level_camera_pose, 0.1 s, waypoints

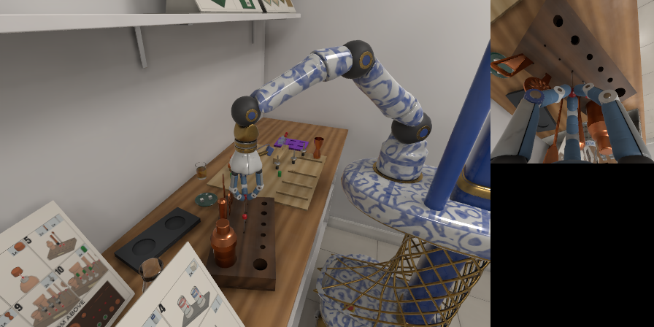R -4 458 624, -2 100 -1, 17 -1 -99, 7, tips 0 -11 146, 10 6 146, -11 7 146. Base. Camera 616, -1 49 87, 100 1 0
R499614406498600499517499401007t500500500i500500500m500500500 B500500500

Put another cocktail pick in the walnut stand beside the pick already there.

R499618406498600499517499401000t500507496i490495494m510494494
